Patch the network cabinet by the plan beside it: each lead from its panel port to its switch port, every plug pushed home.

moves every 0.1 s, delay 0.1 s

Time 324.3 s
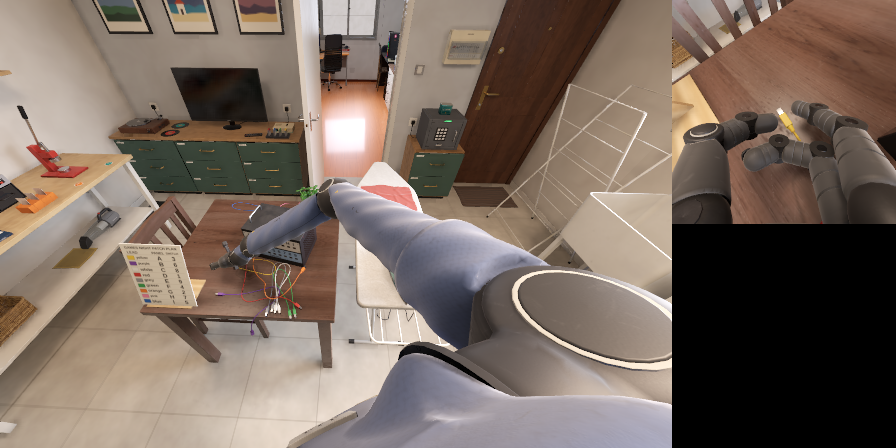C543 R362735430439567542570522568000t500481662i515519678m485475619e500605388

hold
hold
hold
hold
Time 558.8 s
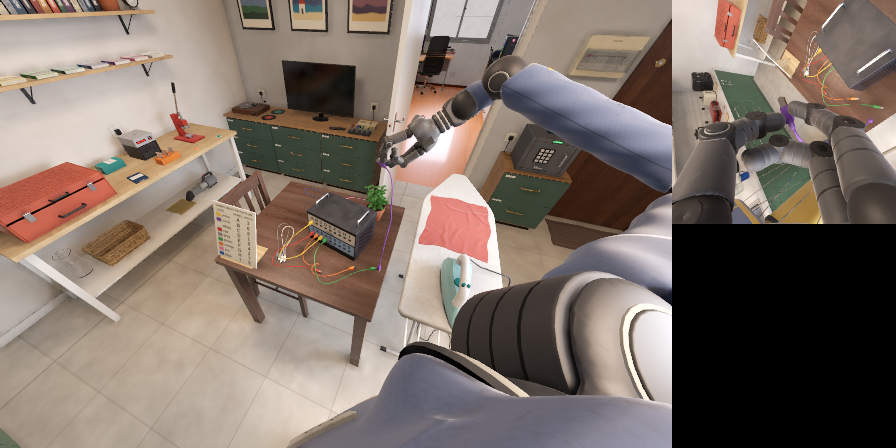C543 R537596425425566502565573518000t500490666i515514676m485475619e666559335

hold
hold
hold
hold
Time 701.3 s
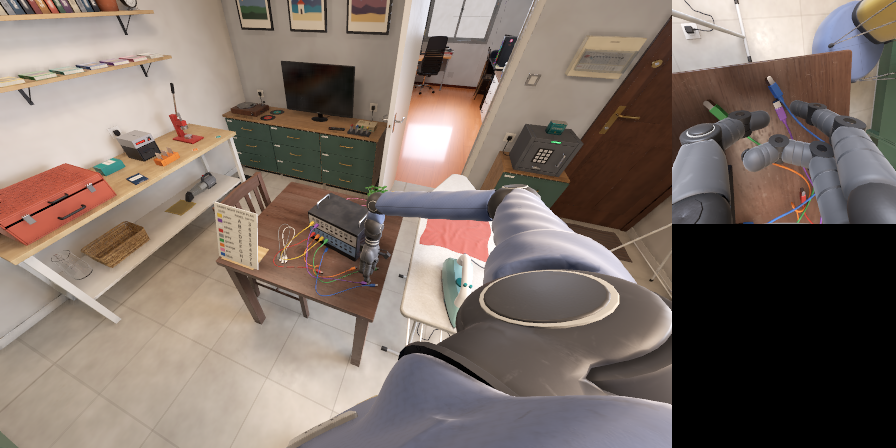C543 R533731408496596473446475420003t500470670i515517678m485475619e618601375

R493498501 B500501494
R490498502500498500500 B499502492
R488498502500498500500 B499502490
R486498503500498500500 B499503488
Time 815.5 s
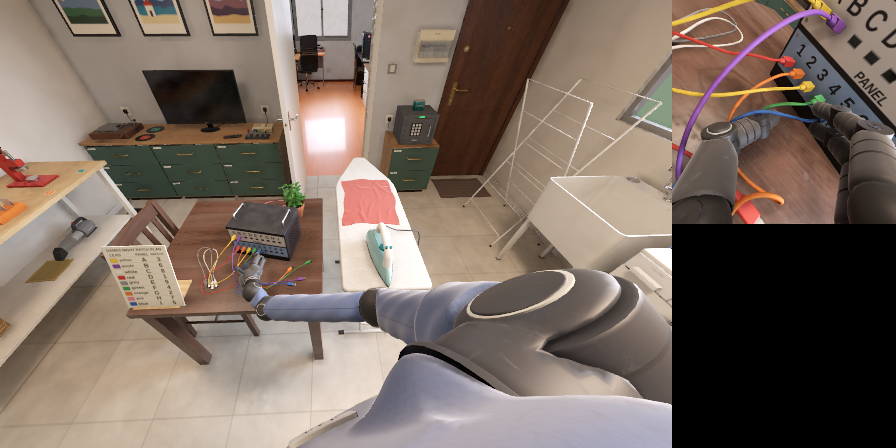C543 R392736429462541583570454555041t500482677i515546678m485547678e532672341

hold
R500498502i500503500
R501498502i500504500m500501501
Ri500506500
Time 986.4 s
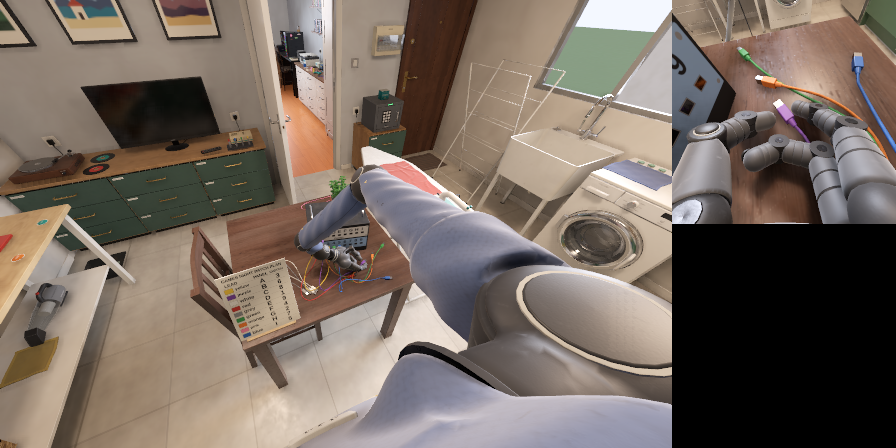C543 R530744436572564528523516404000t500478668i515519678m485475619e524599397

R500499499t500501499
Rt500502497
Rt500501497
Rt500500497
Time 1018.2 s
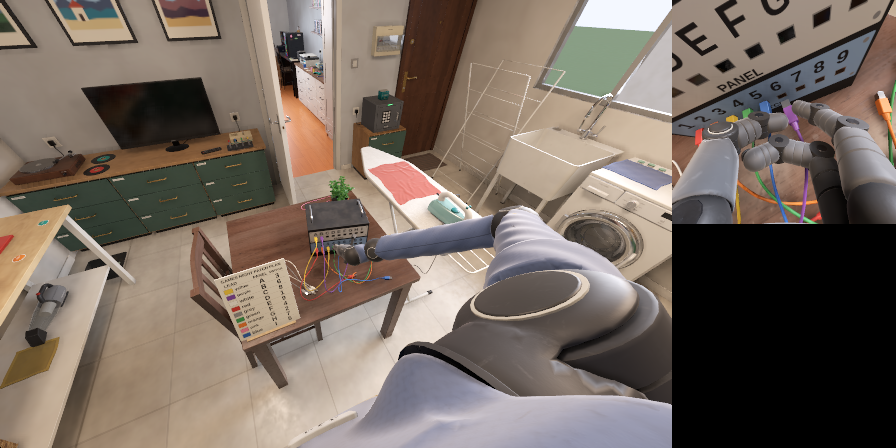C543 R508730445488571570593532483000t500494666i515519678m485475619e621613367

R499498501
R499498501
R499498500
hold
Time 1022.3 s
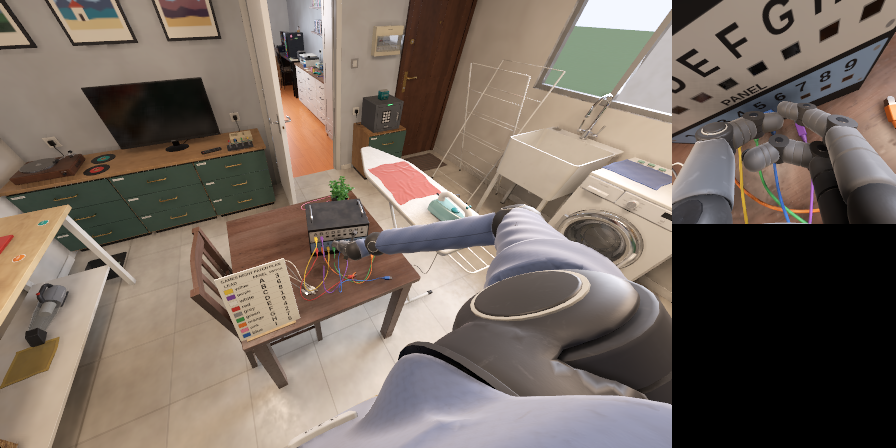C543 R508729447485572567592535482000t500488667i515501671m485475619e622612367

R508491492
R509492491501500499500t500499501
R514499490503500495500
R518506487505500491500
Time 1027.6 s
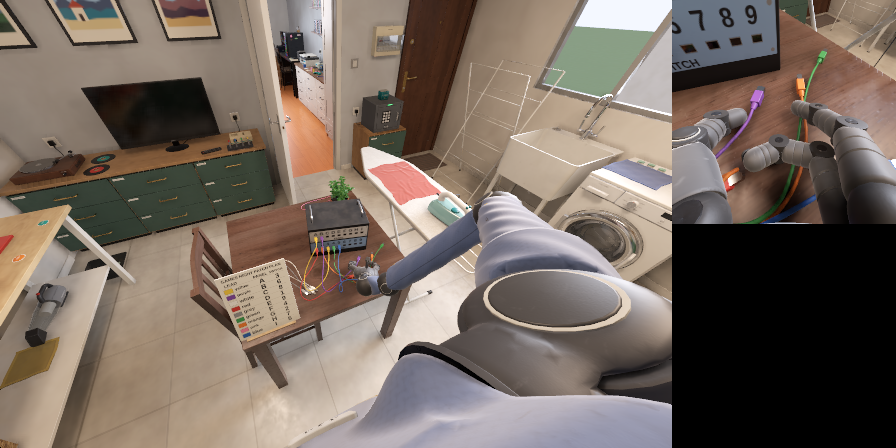C543 R537744430514559580598505480034t500440673i515518678m485475619e611608377

R504493495500506500500t500500498
R498487497500505499500t500502498
R494484498500504499500t500500501
R494485499500504500500
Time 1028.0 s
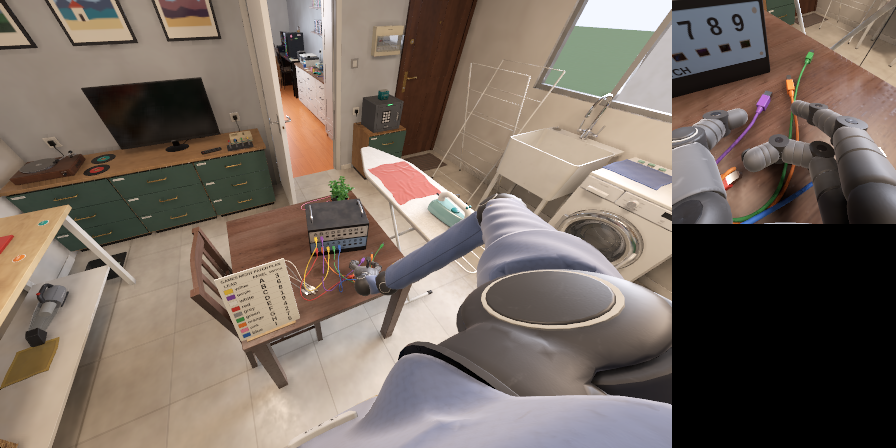C543 R537740429520559579596504473032t500442671i515518678m485475619e613609375

R496490498500503500500t500499502
R498494499t500499501
hold
hold
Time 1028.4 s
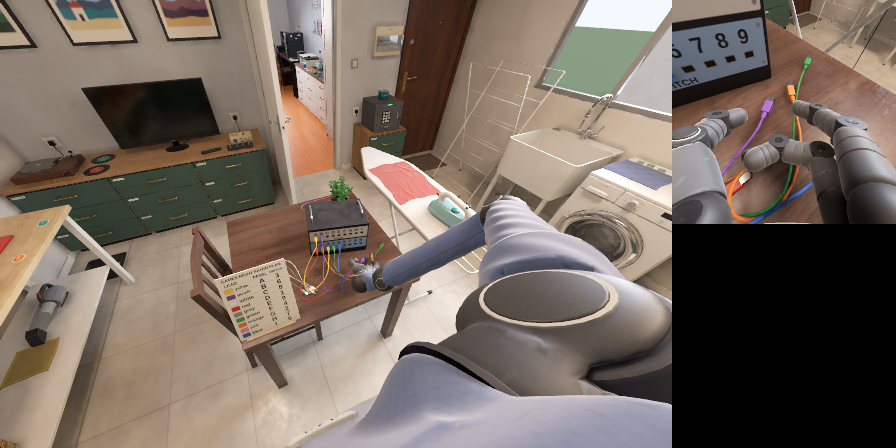C543 R536738429522559578595504470034t500440673i515518678m485475619e615609374

R500499498
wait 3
Rt500512500
Rt500524500
Rt500524500
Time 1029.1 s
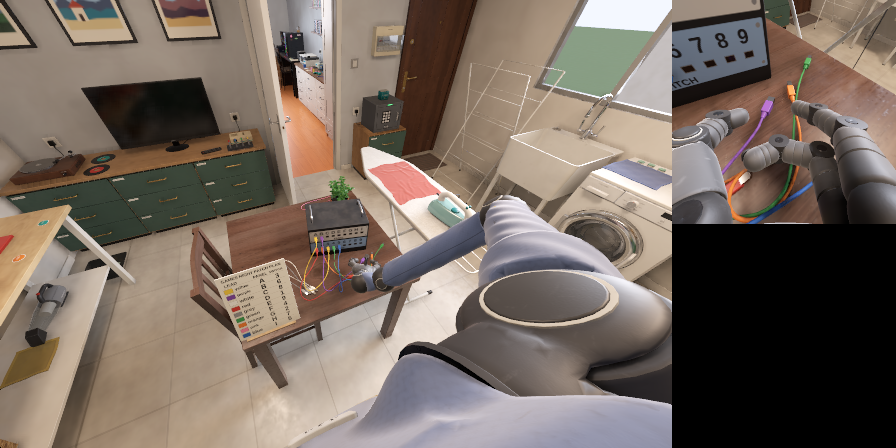C543 R536738429522559578595504470023t500451674i515518678m485475619e615609374

Rt500522498
Rt500514497
Rt500510497
Rt500507497
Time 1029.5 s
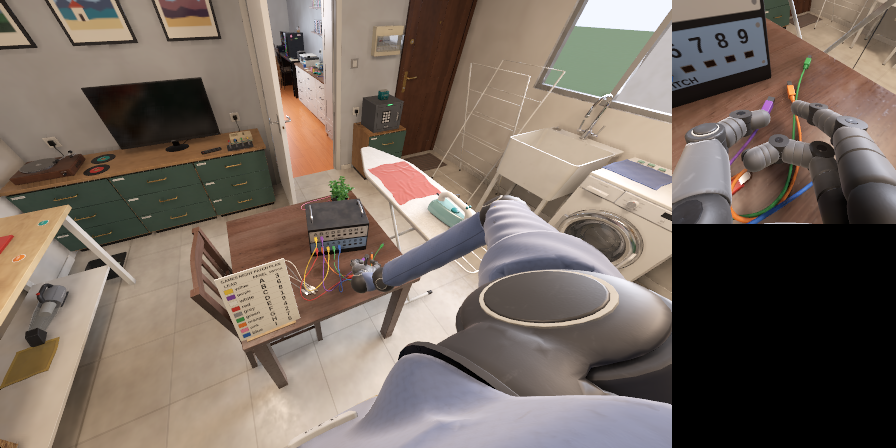C543 R536738429522559578595504470001t500473671i515518678m485475619e615609374

Rt500505497
hold
hold
hold
R497498501501506501500
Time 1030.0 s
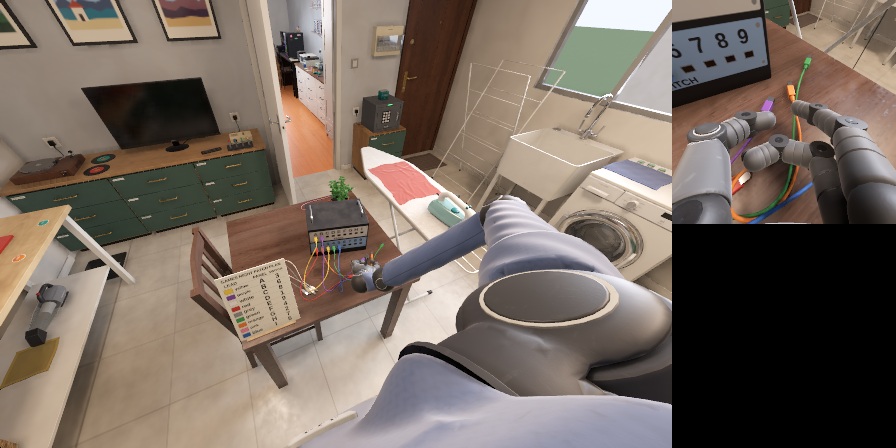C543 R536738429522559578595504470000t500478668i515518678m485475619e615609374

R494499503501512502500t500500501
R494499504501515503500e504537476
R495498505501515503500e502537475
R494498506501515503500e497540474
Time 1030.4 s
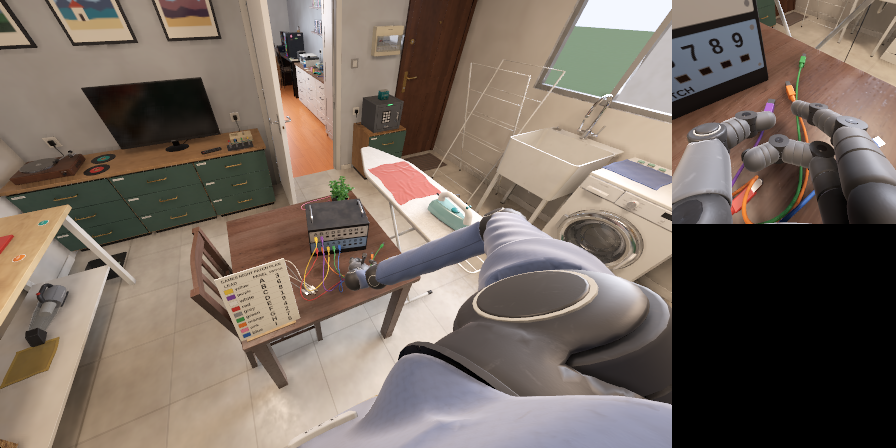C543 R535738431532559574589508455000t500478669i515518678m485475619e615622366

R494499506500516503500e492544473
R493499505501517503500
R493499506501517503500
R492499507501517503500
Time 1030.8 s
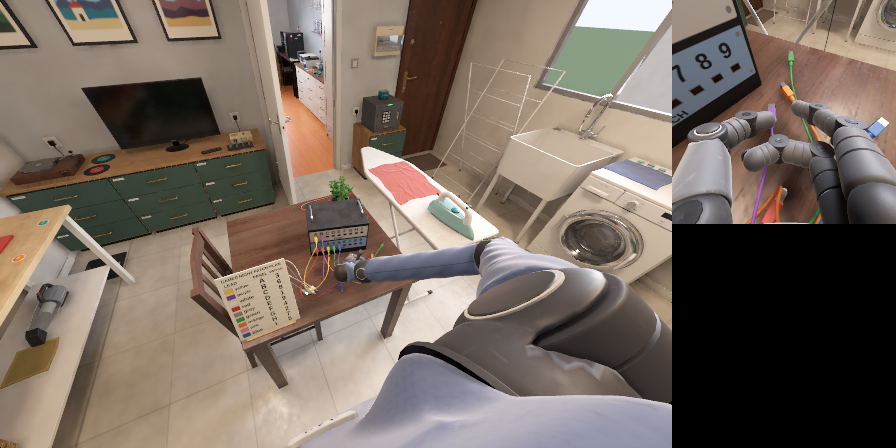C543 R532738434546561564575512435000t500478669i515518678m485475619e611640355

R492498507502518503500
R492498507502518503500
R493499507501517503500
R494499505501514503500
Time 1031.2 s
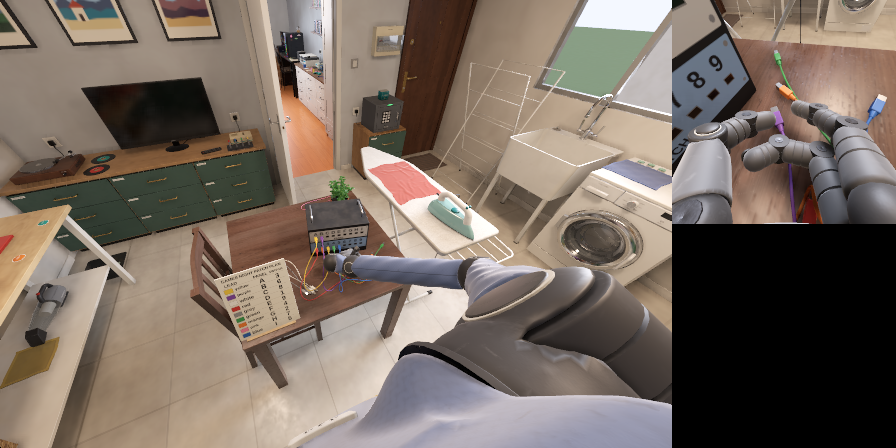C543 R530738437558563551555515418000t500478669i515518678m485475619e600652350

R495497503501508501500
R497497500501503500500
hold
hold
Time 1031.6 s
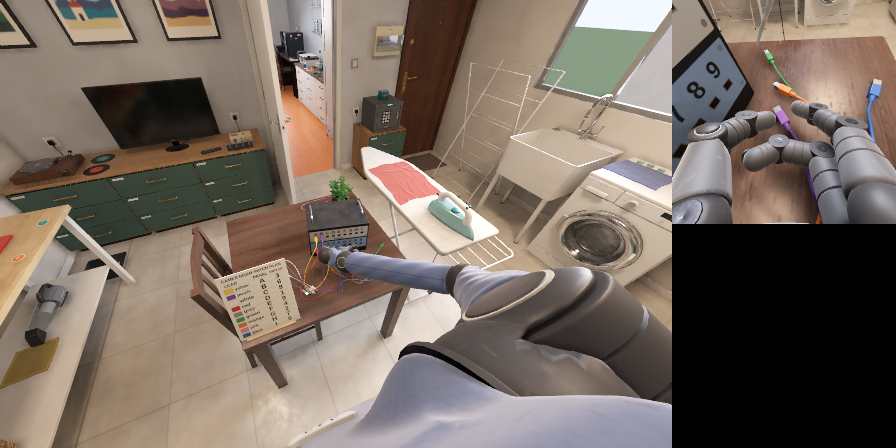C543 R529738438562564545545517412000t500478669i515518678m485475619e596654350

hold
hold
R500503502
R500507504500499500500
R500509502
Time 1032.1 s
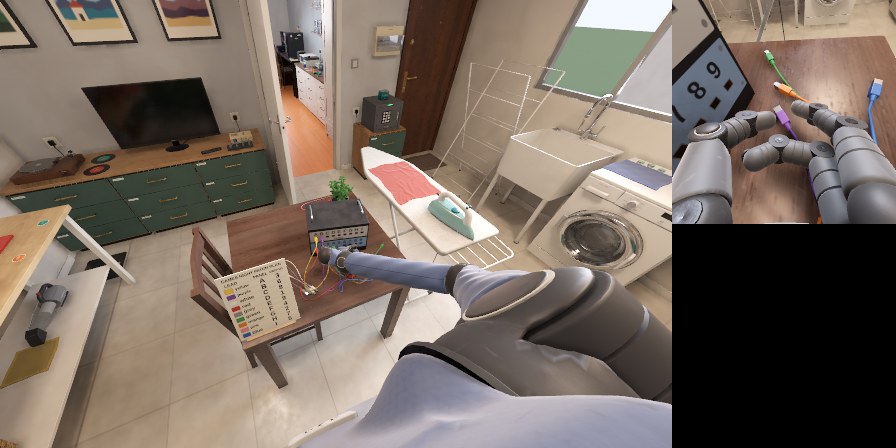C543 R529739439562564545546517413000t500478669i515518678m485475619e595655350

R500509500
R500506500
R501502502
R501499502
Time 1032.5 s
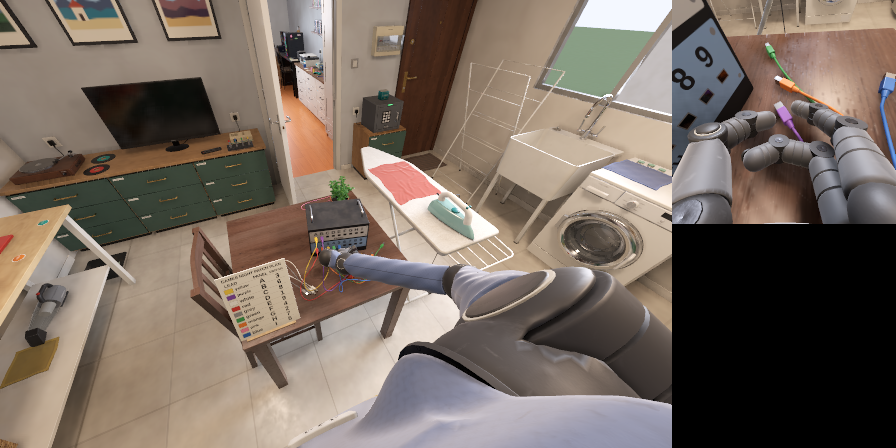C543 R529743440562564545546517413000t500478669i515518678m485475619e594655350

R501499501
hold
hold
hold
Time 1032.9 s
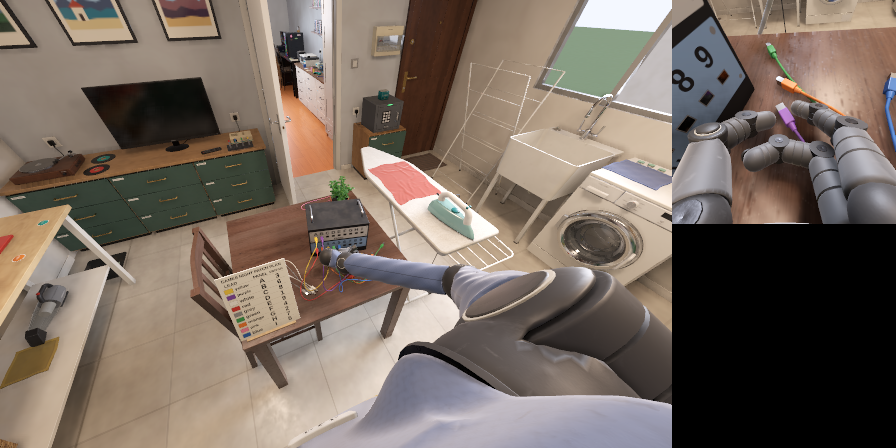C543 R530743441562564545546517413000t500478669i515518678m485475619e594655350

R501500499
R502502499501500500500
R501502499
hold
Rt500501497
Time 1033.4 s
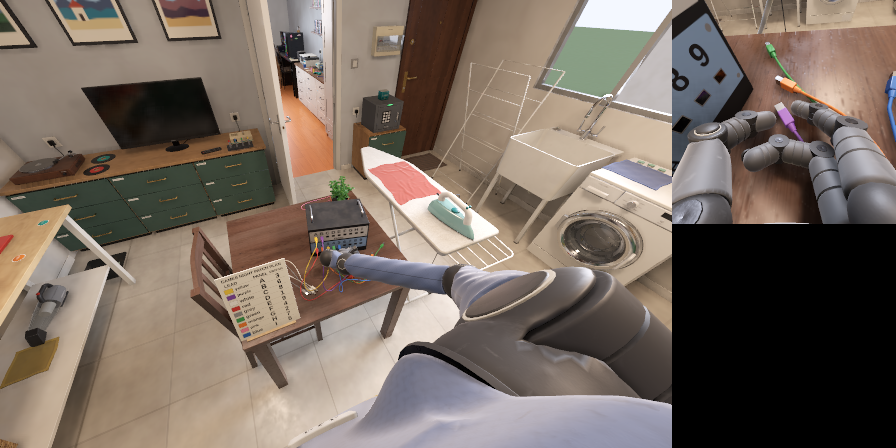C543 R530744441562564546546518413000t500478669i515518678m485475619e594655350

Rt500499497
Rt500497497
R500499499t500498497
R500500499t500501500
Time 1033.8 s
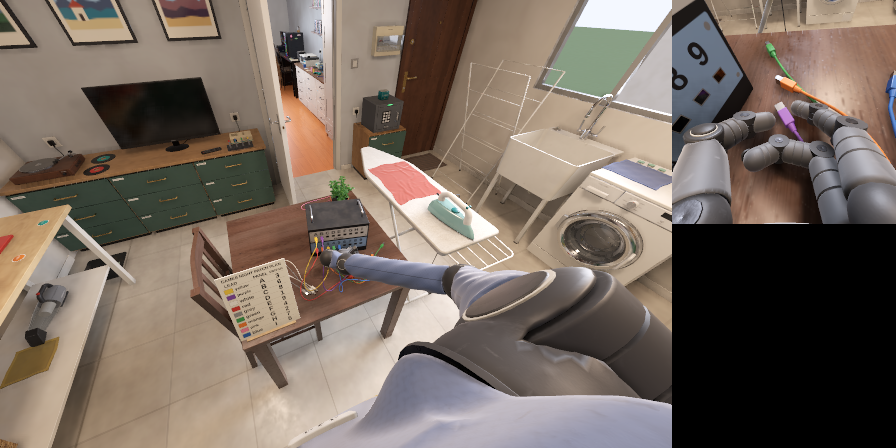C543 R530745441562564546546517413000t500476665i515518678m485475619e594655350

Rt500502502i500501500
Rt500502503i500502501
Ri500503501
Rt500502501
Rt500503499i500503501
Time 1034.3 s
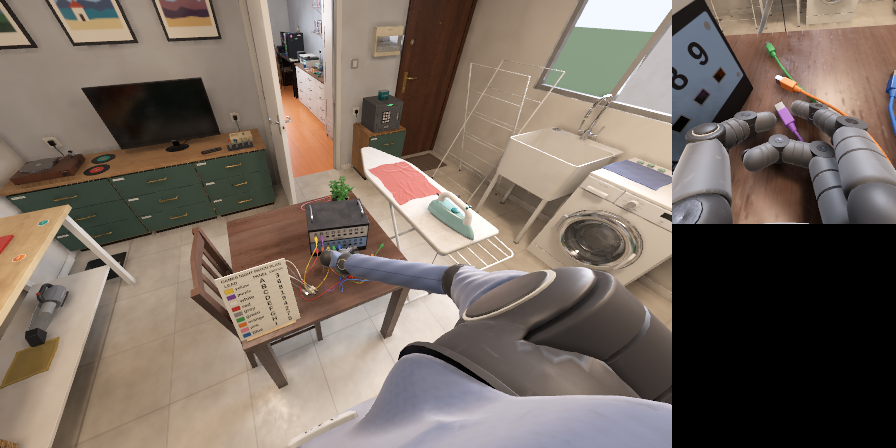C543 R530745441562564546546518413000t500479667i515519678m485475619e594655350

R500499498t500504497
R500498498
Rt500502497
R499498498t500498502i500502501
R499499498t500496503i500501501
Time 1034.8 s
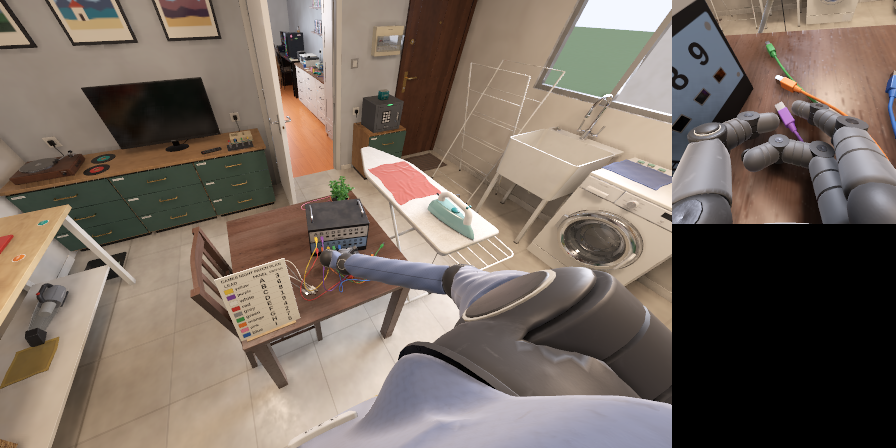C543 R530745441562564546546517413000t500483664i515519678m485475619e594655350

R499500498t500496504i500500501
Ri500499500
R500500499i500499500
Rt500499500
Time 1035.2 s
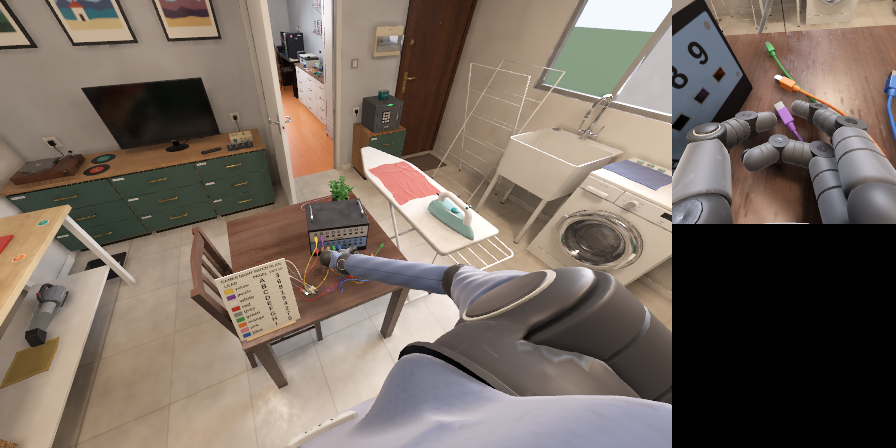C543 R530745441562564546546517413000t500479667i515518679m485475619e594655350

Rt500500498i500499499
Rt500511497i500490498
Rt500519495i500482493
hold
R500500498t500512496i500487494
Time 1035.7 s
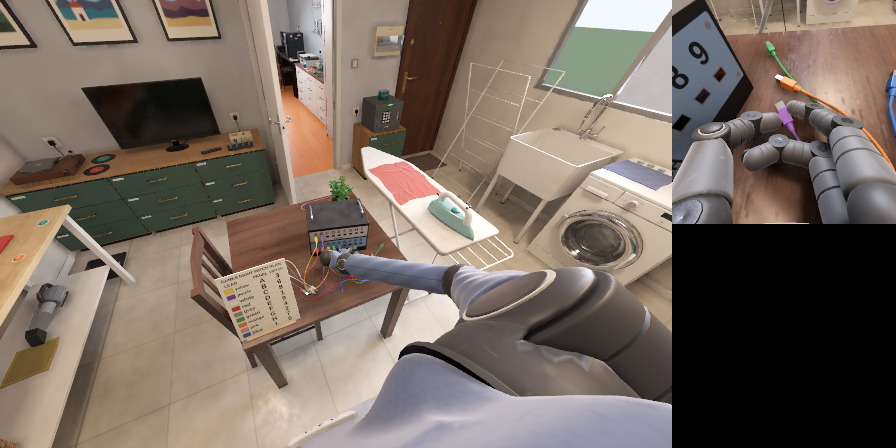C543 R530744441562564546546518413000t500487666i515513677m485475619e594655350

Ri500486493
Rt500510495
hold
hold
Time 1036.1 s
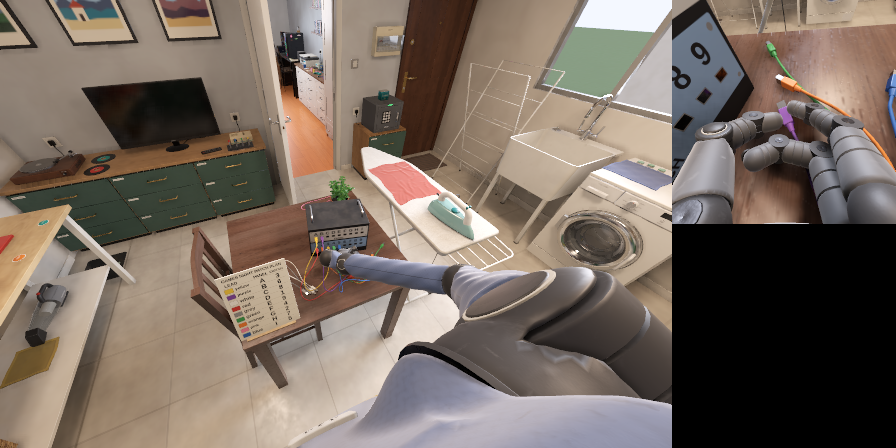C543 R530744441562564546546518413000t500487667i515513677m485475619e594655350

Ri499486494
Ri499486494
Ri499486494
Ri499486494
Ri499486494
Ri499486494
R501499498500498500500i499487494
R501497498500496500500i499487494
R502492497500493500500i499486494
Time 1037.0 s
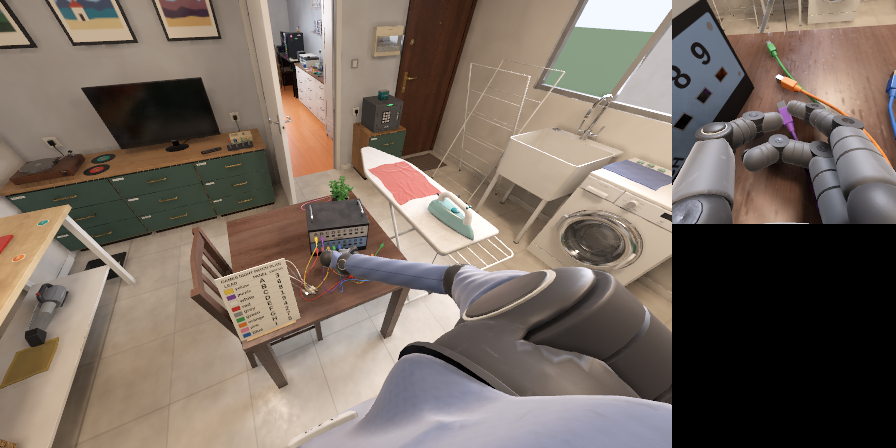C543 R530744441560564548549518414000t500488667i515513677m485475619e596654350

R501486498500490500500i499486494
R500486497500485501500i499485494
R499489497500481502500i499486494
R499491496501479503500i499486494
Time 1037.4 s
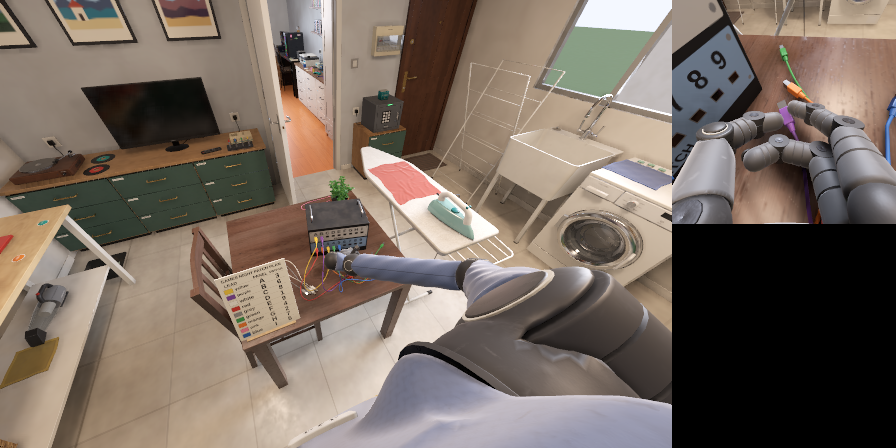C543 R530740440549564559565518426000t500488667i515514677m485475619e607646351

R498492497501479503500i499486494
R497493497500480503500
R497494497500480503500
R497495497500481503500
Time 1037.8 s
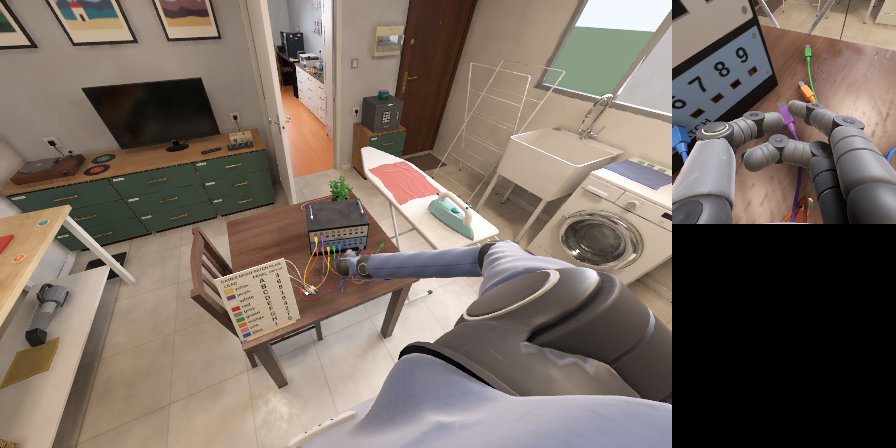C543 R528738439527565571583522448000t500488667i515514677m485475619e618630358

R498495498500483503500
R498496498499487502500
R499497498500492501500
hold
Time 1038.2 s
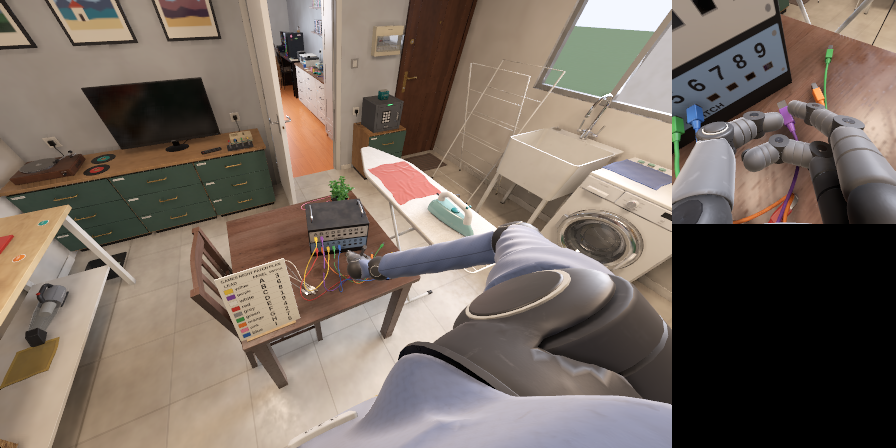C543 R527737439512566574590524464000t500488667i515514677m485475619e623621361

R500498499500498500500
hold
R499498499
hold
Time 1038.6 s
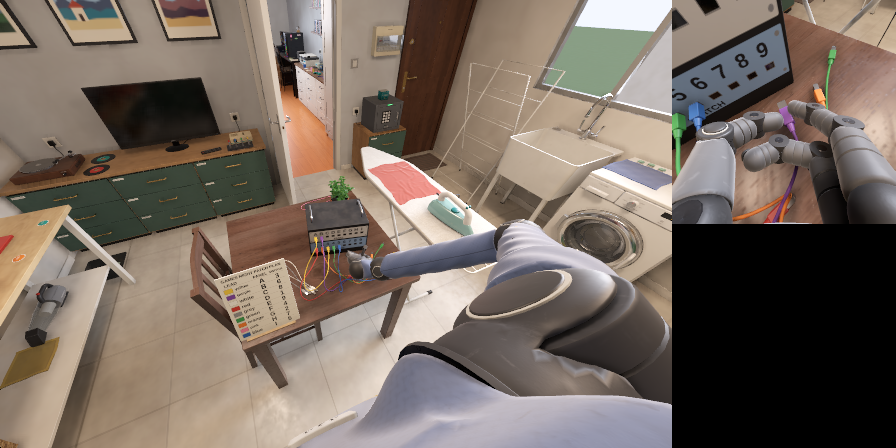C543 R527737438511566574591524466000t500488667i515514677m485475619e623620361

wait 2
R498496498500499501500
R496493498499498501500
R493487498498497502500
R489483497497495503500
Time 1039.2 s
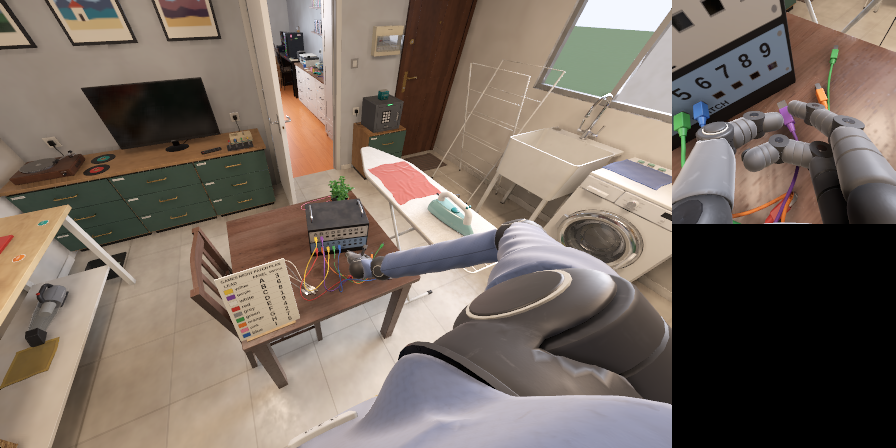C543 R526735438509567574591524467000t500488667i515514677m485475619e625619361

R484482498497493504500
R479484499497491505500
R476490502497490505500
R476494506497490505500
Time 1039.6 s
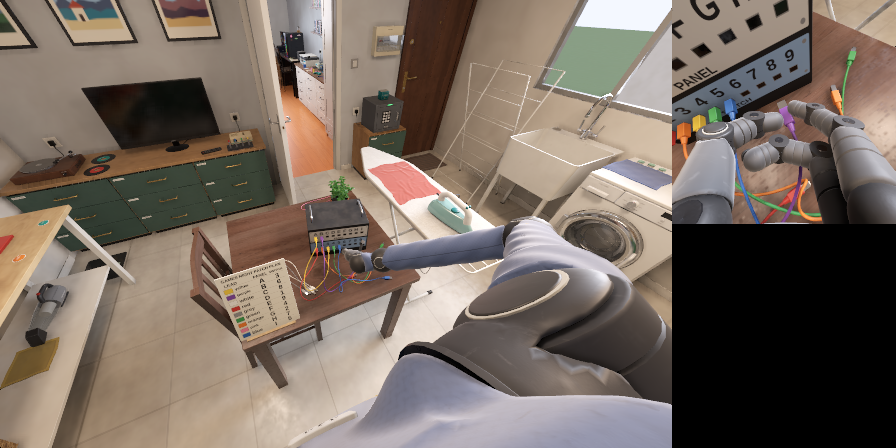C543 R518729438497570571593529476000t500488667i515514677m485475619e627616361

R479499510498493504500
R484501512
R490502508
R495500505
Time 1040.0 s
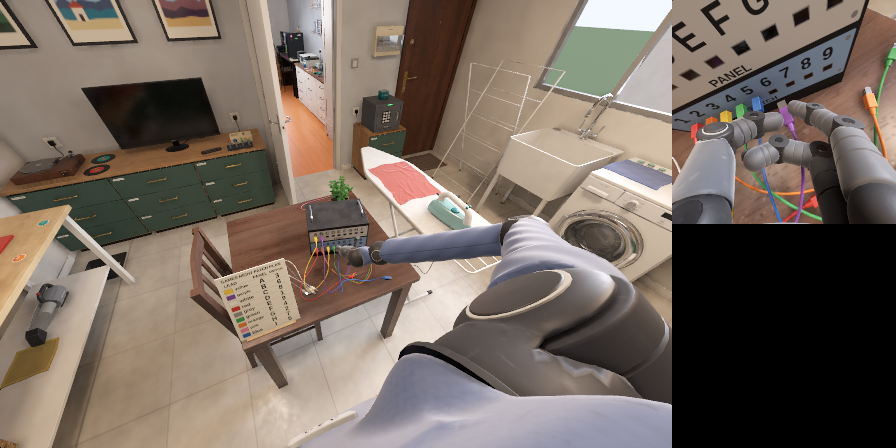C543 R510730442488571569593532483000t500488667i515514677m485475619e624617362

R498499502
R498498501
hold
hold
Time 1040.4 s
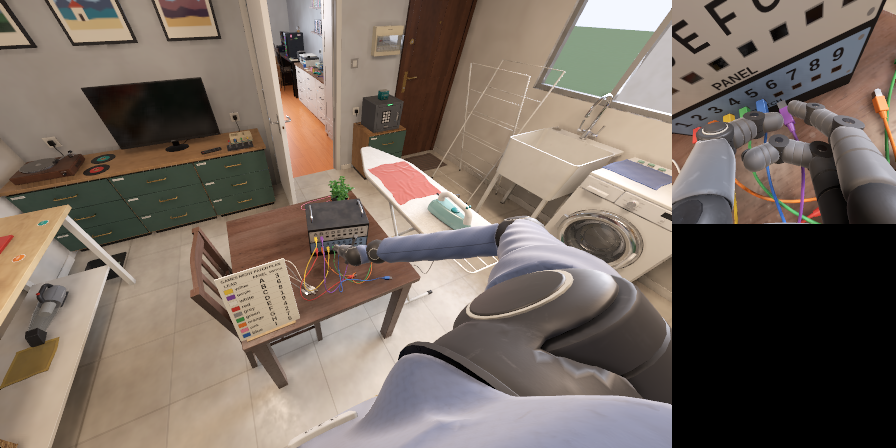C543 R509730444488571569593532483000t500488667i515514677m485475619e623618362

hold
R499498501
R499498503
R499498504500501501500
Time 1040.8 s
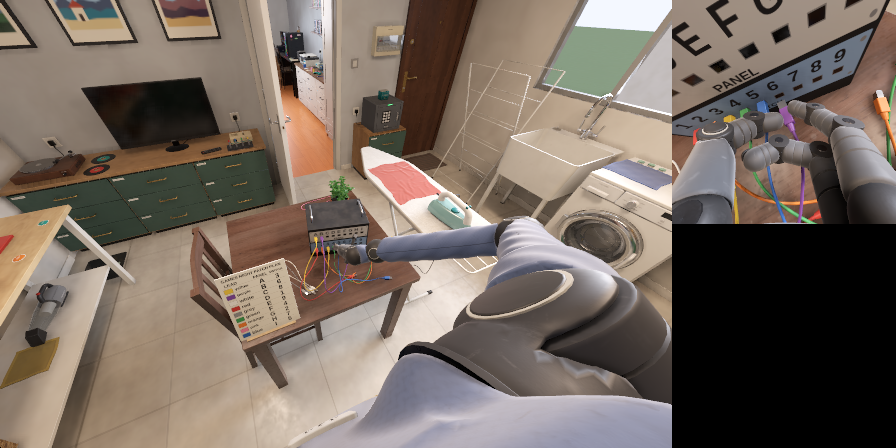C543 R509730445488571569593532483000t500488667i515514677m485475619e623618363

R499498503
R499498502
R499498501
hold
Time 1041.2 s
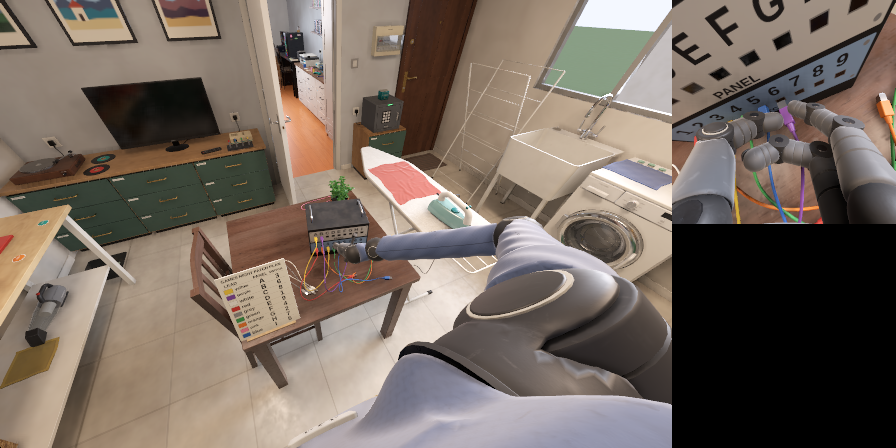C543 R508730446488571569593533482000t500488667i515514677m485475619e623618363

hold
hold
R500499500
R500499501
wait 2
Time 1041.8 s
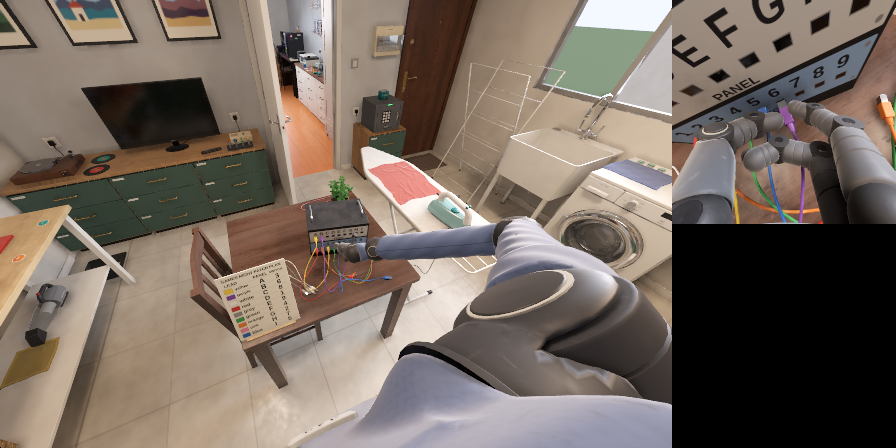C543 R509730447488571569593533482000t500488667i515514677m485475619e623618363

hold
hold
R499499500
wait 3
R499498500
hold
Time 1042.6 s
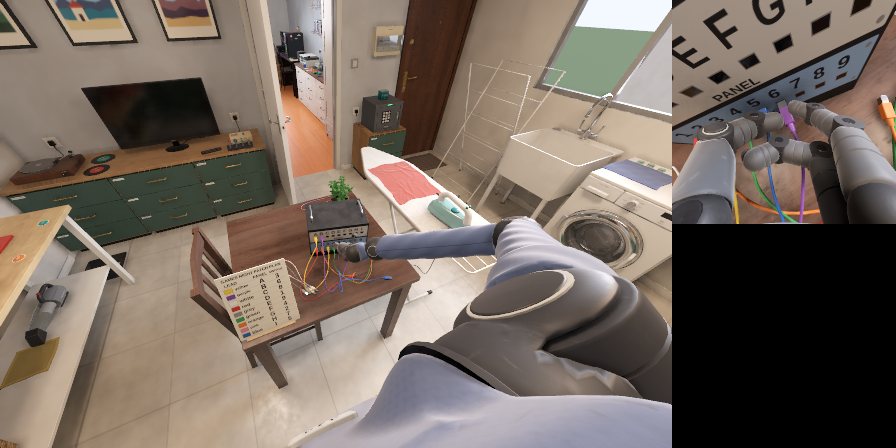C543 R508730447488571569593533482000t500488667i515514677m485475619e622618363

R499499500
hold
hold
R500499500
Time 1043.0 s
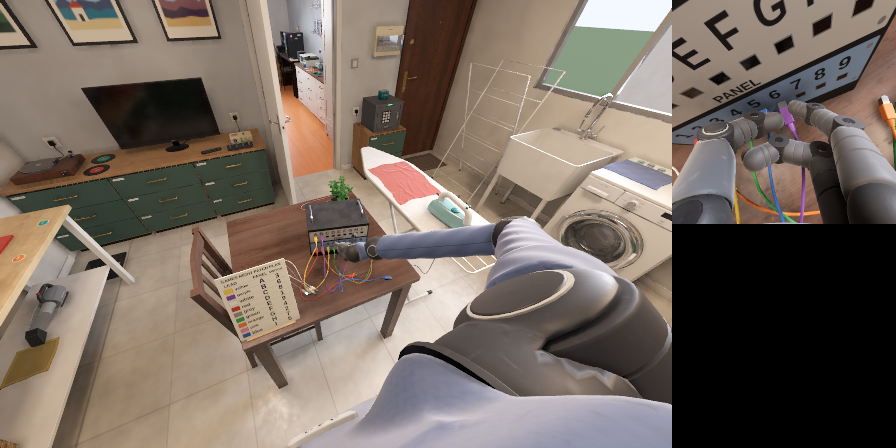C543 R508730447488571569593533482000t500488667i515514677m485475619e622619363

hold
hold
R500498501499500503500
R500498501499500505500
hold
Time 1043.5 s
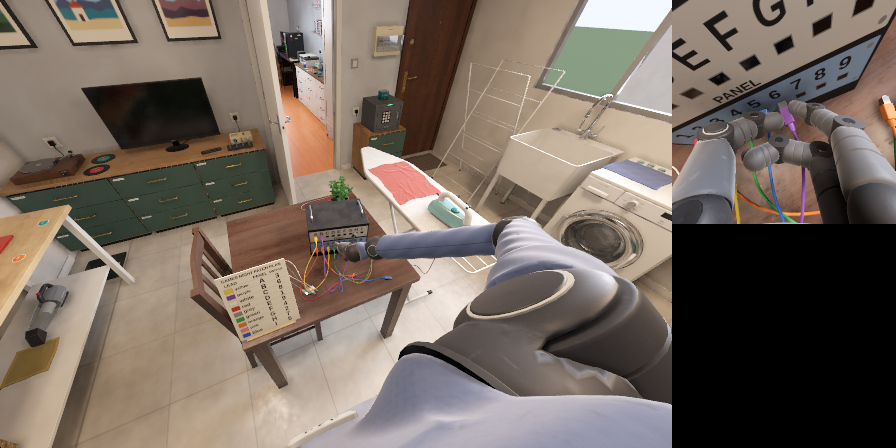C543 R508730448486572568592535482000t500488667i515514677m485475619e623618363

R500498500500500502500
hold
R500498501500500500500
hold
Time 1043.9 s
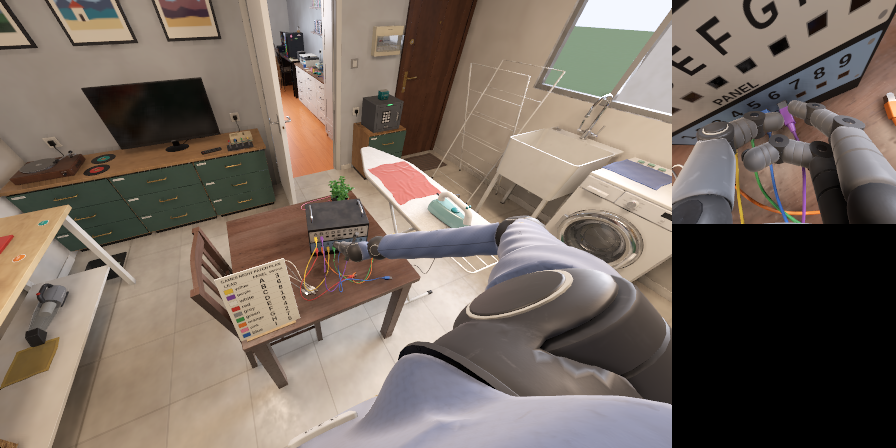C543 R508730448484571568591538481000t500488667i515514677m485475619e624618363

hold
R500498501500500501500
R500498502500500503500
hold
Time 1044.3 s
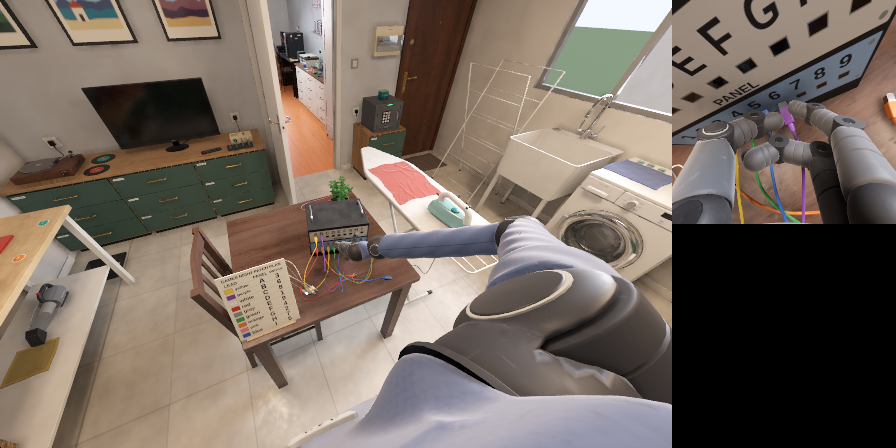C543 R508730448484572568591538481000t500488666i515514677m485475619e624617362

hold
hold
R501498501500500502500
R501497501499500504500
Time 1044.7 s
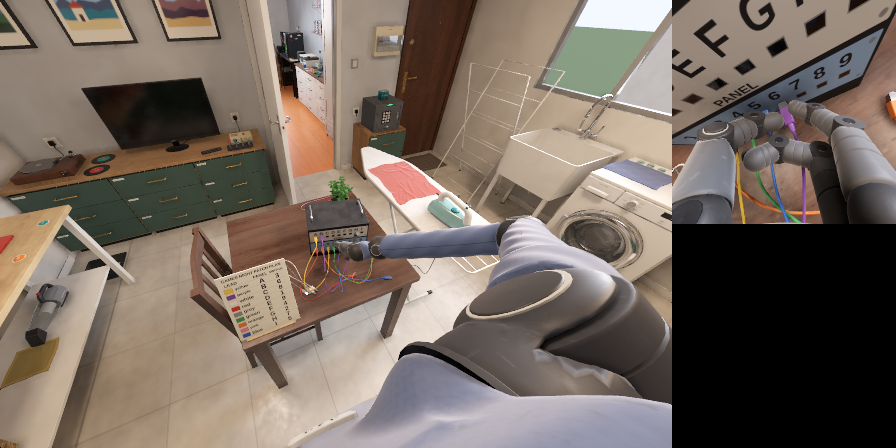C543 R508730448482571568590540481000t500488666i515514677m485475619e625617362

R501497501499500504500
R501497501500500503500
R500498502
hold
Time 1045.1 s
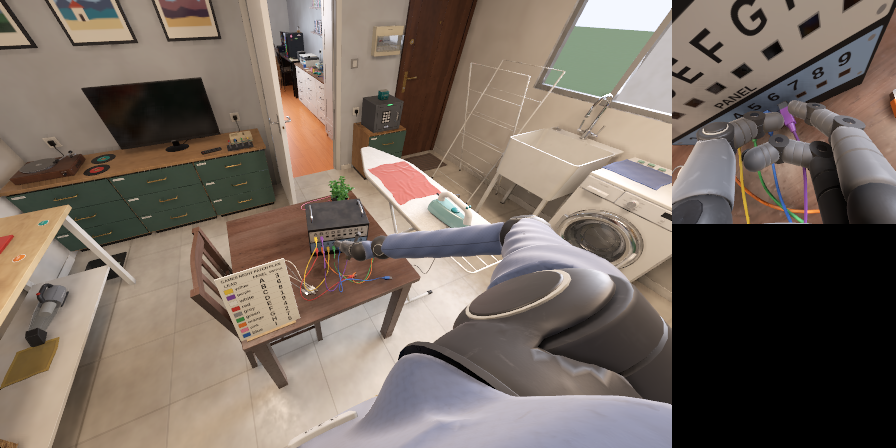C543 R508730448479571567588544481000t500488666i515514677m485475619e626616362

hold
R500498502500500501500
hold
hold
R501499502
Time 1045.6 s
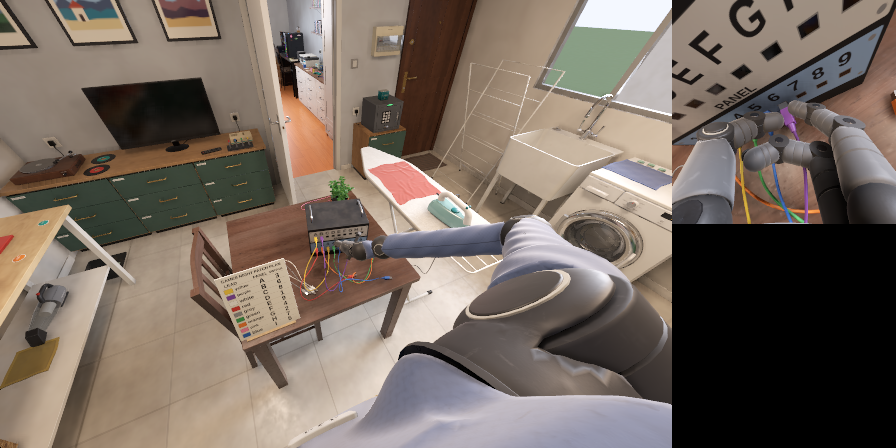C543 R508729448478571567587545481000t500488666i515514677m485475619e626616362

hold
hold
R500499501500501499500
R500499501501501498500
R500500501
